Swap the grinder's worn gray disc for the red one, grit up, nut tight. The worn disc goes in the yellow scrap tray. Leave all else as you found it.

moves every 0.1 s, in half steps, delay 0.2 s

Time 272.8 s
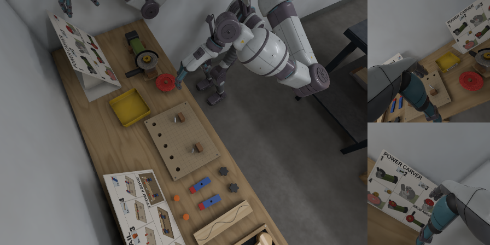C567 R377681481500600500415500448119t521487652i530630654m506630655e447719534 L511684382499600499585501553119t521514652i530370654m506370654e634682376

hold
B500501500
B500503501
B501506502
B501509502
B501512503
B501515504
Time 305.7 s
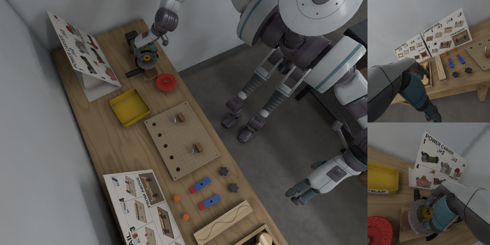C567 R452721439498600500401498511039t522526653i534585654m508585654e517608531 L607684274500600499572501570119t521514652i530370654m506370654e720696282

R501500498502606499500t500501501m501503501e439474380
R501500498502612499500
R501500498502616499500i500499500
R501502498502618499500t500501500
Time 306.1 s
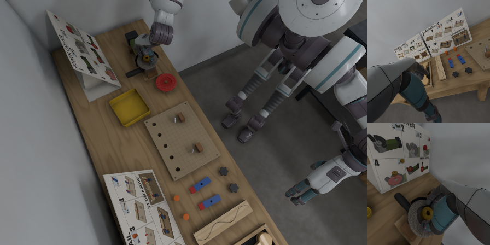C567 R452721439498600501434498575050t522522653i534593655m509592655e504606512 L607684274500600499572501570119t521514652i530370654m506370654e719696282

R499500498502618499500
R499500498501618498500
R501500498501618498500e475518462
R500500500501620498500
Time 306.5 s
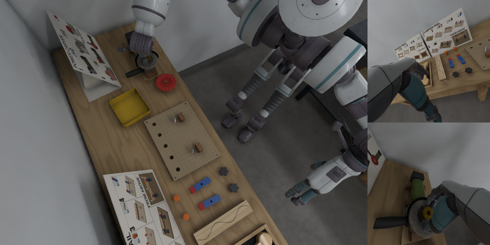C567 R452721439499600502510498599049t522523653i534593655m509593655e496605494 L607684273500600499572501570119t521514652i530370654m506370654e720696282

R500500500501620498500
R498500501499618498500
R499502502499618498500
R499502502499620498500e511514559
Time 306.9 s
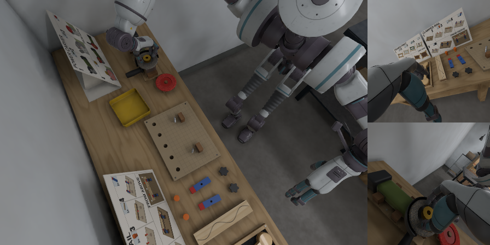C567 R452721438500600502581498559049t522523653i534592655m509593655e492609490 L607684273499600499572501570119t521514652i530370654m506370654e720696282

R500500500498620499500
R498498499498618499500
R502500501496618499500
R502500501496620499500t500503500i500496500m500497500e563476579
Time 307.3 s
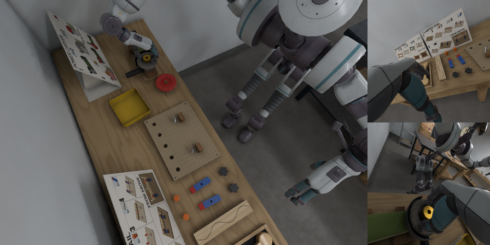C567 R452721439501600501598499479049t522523653i534592655m509593655e494612501 L607684273499600499572501570119t521514652i530370654m506370654e720696282

R502500499498620501500t500505500i500494500m500495500
R500498500498606501500t500505500i500494500m500494500
R500498500498564501500t500505500i500494500m500494500
R498498501498524501500t500504500i500494500m500494500
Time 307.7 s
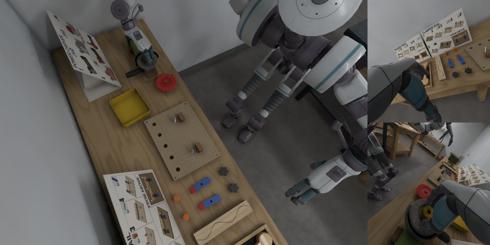C567 R452721439501600499551499414042t522527653i534588655m509589655e505607515 L607684274499600499572501570119t521514652i530370654m506370654e720696282

Rt500505500i500494500m500499500
Rt500502499i500498499m500498499
R500502500500486500500t500513497i499493498m500493497
R500502500500444500500t501523494i498487496m499488496
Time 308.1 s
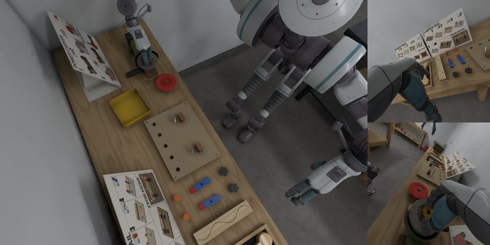C567 R452721439501600498534498406035t522529654i534584655m509585655e511603518 L607684273499600499572501570119t521514652i530370654m506370654e720696282

R498502499500404500500t501525493i498486496m499487495
R496502499500386500500t502526493e429546448
R498500499500382500500t503528492i498486496m500487495
R498500499502382501500i498485496
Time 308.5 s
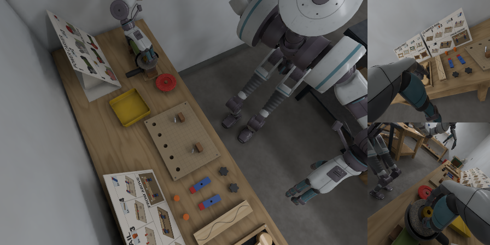C567 R452721439501600498572498431032t522531653i534583655m509584654e504609516 L607684274500600499572501570119t521514652i530370654m506370654e720696282

R498500499502382499500e455504413
R498500499502382499500
R500500500502380501500
R500500500502380501500
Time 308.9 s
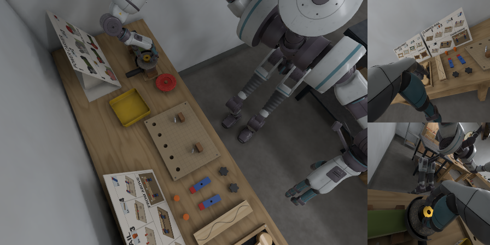C567 R452721438502600499600498507032t522531653i534583655m509584654e493614502 L607684273500600499572501570119t521514652i530370654m506370654e720696282

R500500500502382501500
R500500500502384501500
R501500502501384502500e519472497
R501500502501382502500
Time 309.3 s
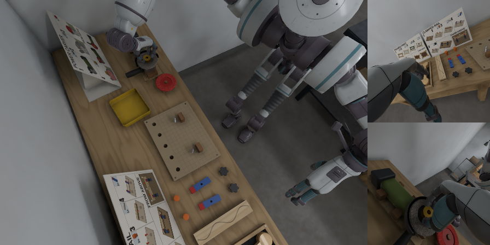C567 R452721438502600501561498579032t521531653i534582655m509584654e491611491 L607684273500600499572501570119t521514652i530370654m506370654e720696282

R501500502499382502500
R499502502499382502500
R499502504499384502500
R499502504499386502500e545510601
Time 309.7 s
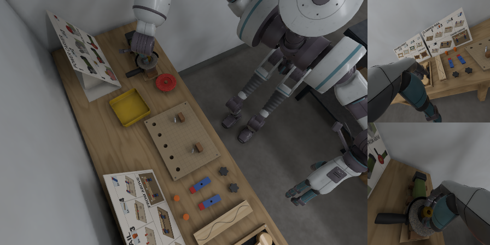C567 R452721438501600502492498600032t521531653i534582655m509583654e495606495 L607685273499600500572501570119t521514652i530370654m506370654e720696282

R499502502499388502500e560492593
R499502504498392501500e571484588
R499502504498396499500t502525493i498489497m499490497
R499504504498396499500t501511498i499495499m500496499e574514603
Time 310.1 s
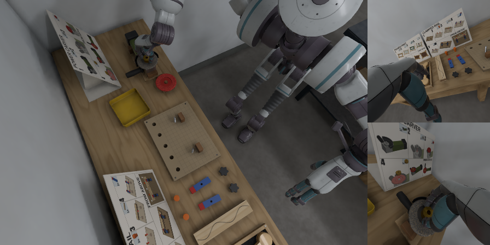C567 R452721438498600502416498555032t522530653i534581654m509583654e504606513 L607684274499600500572501570119t521514652i530370654m506370654e720696282

R497504503498396501500t499500500i500499500m501500500
R499504504498420501500t499500500i500501500m500501500
R499504502496460501500i500499500
R500504500496516499500t499501500i500499500
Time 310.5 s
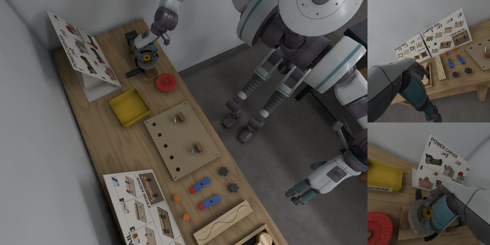C567 R452721438498600501400498493033t523529653i534582655m509583654e518606531 L607684274499600500572501570119t521514652i530370654m506370654e720696282

R498502499496568499500t499500500i500500499m500502500e457508468
R498502499498598499500t499496499i499505499m500505499
R498502499500606500500t500493499i499511499m500509500e425492409
R501502498502608499500i499510500m500507500
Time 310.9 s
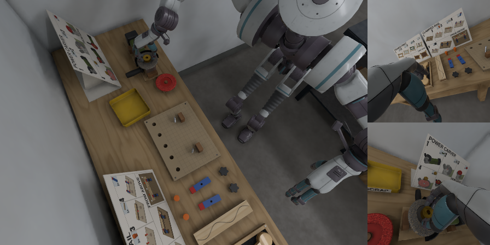C567 R452721439498600500400498495036t521527654i535583655m509584654e518607532 L607684274499600499572501570119t521514652i530370654m506370654e720696282

R501500498502610499500t500498500i500505501e435476379
R501500498502612499500t500501500
R501500498502616499500i500499500
R501500498501618498500t500502500e459496400
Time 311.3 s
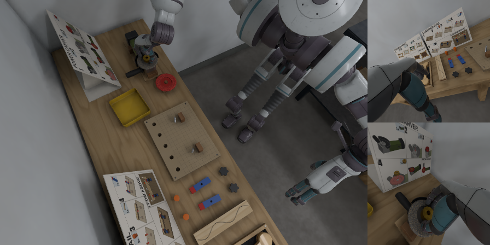C567 R452721439498600501430498572052t521521653i534594655m509592654e505605512 L607684273500600499572501570119t521514652i530370654m506370654e720696282

R501500498501620498500
R500500500501620498500
R498500499501620498500
R498502499501620498500
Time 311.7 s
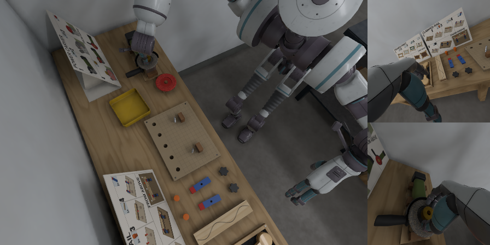C567 R452721439499600502505498600049t521523653i534593654m509593654e497604493 L607684273500600499572501570119t521514652i530370654m506370654e720696282

R498500499501620498500
R500500500499620498500
R500500500499620498500
R499500502499622498500
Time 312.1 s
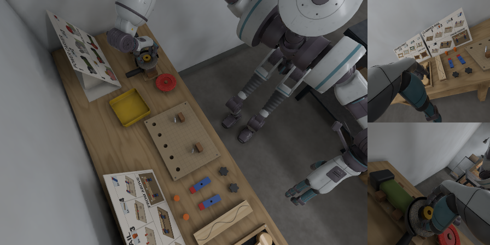C567 R452721439500600502571498571049t521523653i534593654m509593654e492609489 L607684273500600499572501570119t521514652i530370654m506370654e720696282

R498500501498622499500e522508570
R498500499498620499500
R501498498496620499500
R501498498496620499500t500501500i500499500m500499500e559480580
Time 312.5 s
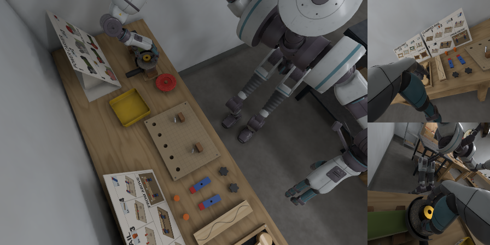C567 R452721439501600501599499484049t521523653i534593654m509593654e493612500 L607684274499600499572501570119t521514652i530370654m506370654e720696282

R500498500496622499500t500504500i500495500m500496500
R500498500498614499500
R500496500498574501500t500504500i500496500m500496500
R498498501498532501500t500503500i500496500m500496500
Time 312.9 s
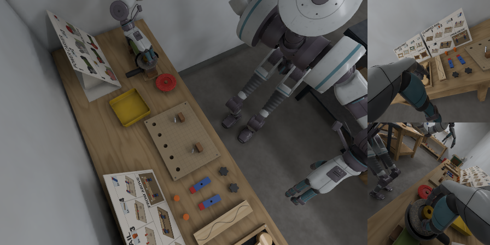C567 R452722439502600500563499422047t521524653i534591654m509591654e504607514 L607684274499600499572501570119t521514652i530370654m506370654e720696282

R496500499t500503500i500496500m500496500
Rt500503500i500496500m500496500
Rt500499500i500499500m500496500
Rt500509498i499496499m500497499
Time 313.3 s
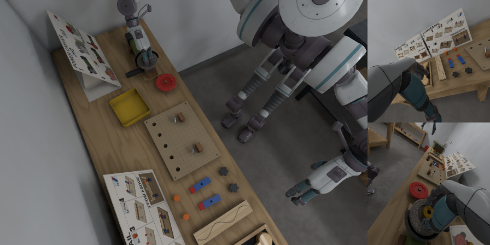C567 R452721439501600498534498406038t522528653i534586654m509586654e510603518 L607684273499600499572501570119t521514652i530370654m506370654e720696282

R500500500500476500500t501520495i498491497m500492497
R498500499500430500500t502525494i498488497m500490496
R498500499500396500500
R498500499500384500500t502526493i499488497m500489496e431540440
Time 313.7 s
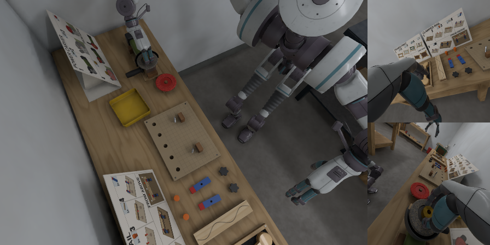C567 R453721439501600498545498411034t522530653i533584654m509585654e510604517 L607684274499600499572501570119t521514652i530370654m506370654e720696282

R500500500500382500500i499486497m499488496
R501500498502380499500
R500500500502380499500
R500500500502380501500e474488418
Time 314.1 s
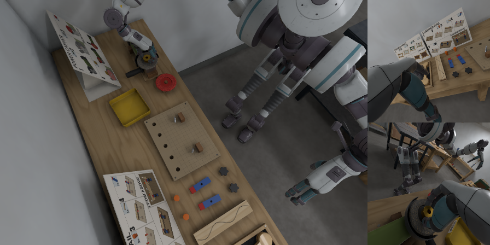C567 R452721439501600498592498461033t522531653i534585654m509585654e497612508 L607684273500600499572501570119t521514652i530370654m506370654e719696282

R500500500502382501500
R502500501504382501500
R502500501502382501500
R502500501502382501500
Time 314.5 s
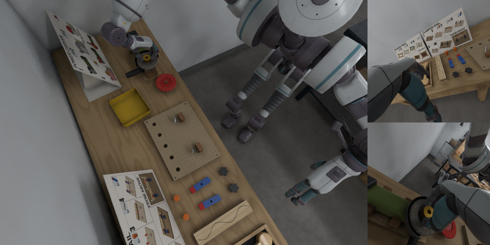C567 R452721438502600500585498552033t521531653i534584654m508585654e491611493 L607684273500600499572501570119t521514652i530370654m506370654e719696282

R501500502501382502500
R501500502499382502500
R501500502499382502500
R501502504499384502500t503527492i498488496e536488568
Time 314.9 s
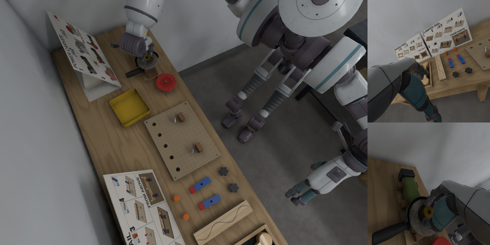C567 R452721438501600502528498596033t521531653i534583654m508584654e493607491 L607684273500600499572501570119t521514652i530370654m506370654e720696282

R501502504499382502500
R501502504499382502500e550508607
R499502502498386501500e566490594
R499502504498392501500e574488593
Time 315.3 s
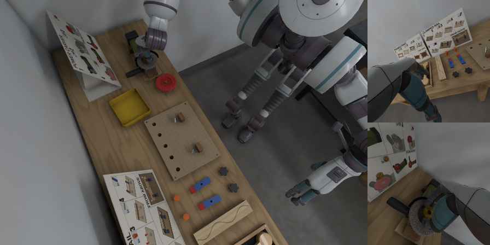C567 R452721438500600502447498585033t521530653i534582654m508583654e500605504 L607684273499600500572501570119t521514652i530370654m506370654e720696282

R499502504498394501500t502519495i499493498m500493497
R499502504498394501500t500505500i500498500m500499500e574516601
R499502504498400501500t499500500i500501500m500501500
R499502504498436501500t499500500
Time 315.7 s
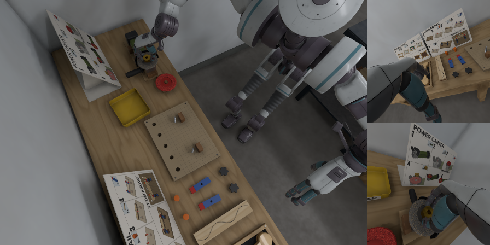C567 R452721438498600501401498514033t522529653i534583654m508583654e513605523 L607685273499600500572501570119t521514652i530370654m506370654e720696282

R499502502496482501500i500499500
R501502498496538499500i500499500
R501502498498582499500t499498500i500501500m500503500e446510456
R499502498500602500500t500494500i499507500m500508501
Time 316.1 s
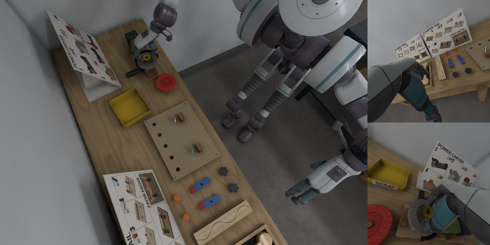C567 R452721439497600500402497480037t522527653i534585654m508584654e522605533 L607684274499600499572501570119t521514652i530370654m506370654e720696282

R499500498500606500500t501494500i499508500e428486400
R501500496501608498500t501496500m501505500
R501500498502614499500t501500500i500502500m501502500e437476373
R501502498502618499500t500501500
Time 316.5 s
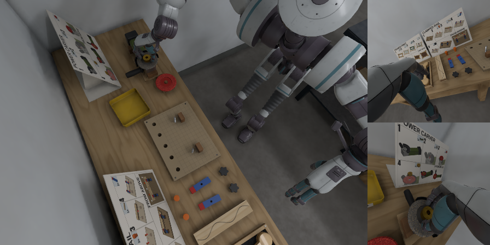C567 R452721439498600500412498547049t521522653i533592654m508591655e510606521 L607684274500600499572501570119t521514652i530370654m506370654e719696282

R501500498502620499500
R501500498502620499500t500501500
R501500498501620498500
R501502498501620498500e471516447
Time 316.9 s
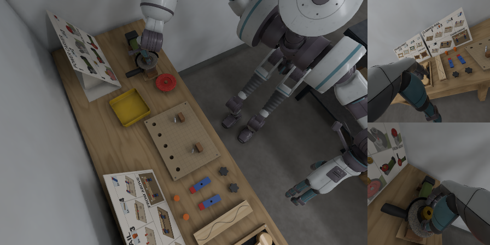C567 R452721439498600501465498594050t522523653i534593654m509592655e499603499 L607684273500600499572501570119t521514652i530370654m506370654e720696282

R498500499501620498500
R498500499501618496500
R498500499499618498500
R500502500499620498500
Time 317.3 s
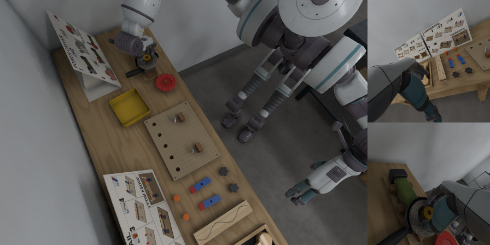C567 R452721439500600502555498583049t522523653i534593654m509592655e494606488 L607684273500600499572501570119t521514652i530370654m506370654e720696282

R499500502499620498500
R499500502499620498500
R500500500498620499500e527504576
R500500500498620499500
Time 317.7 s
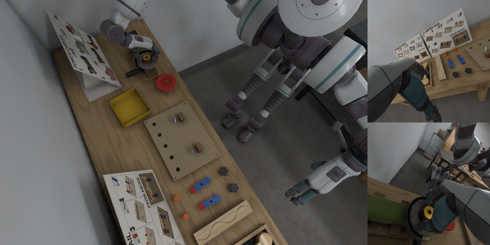C567 R452721439502600501597498526049t522523653i534592654m509592655e492611494 L607684273499600499572501570119t521514652i530370654m506370654e720696282

R501498498498620499500
R501498498498620499500t500504500i500497500m500496500e565470574
R501498498498620501500t500505500i500496500m500495500
R500498500498596501500i500496500m500495500
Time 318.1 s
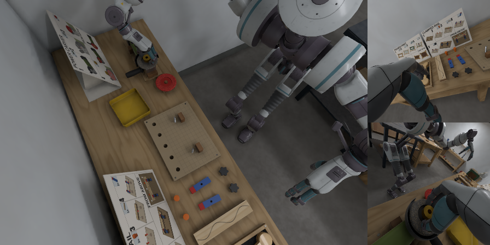C567 R452721439502600500584499446049t522523653i534592654m509592655e499610508 L607684273499600500572501570119t521514652i530370654m506370654e720696282

R499498502496552501500t500504500i500496500m500495500
Rt499504500i500496500m500495500
Ri500496500m500499500
Rt500499500i500496500m500501500
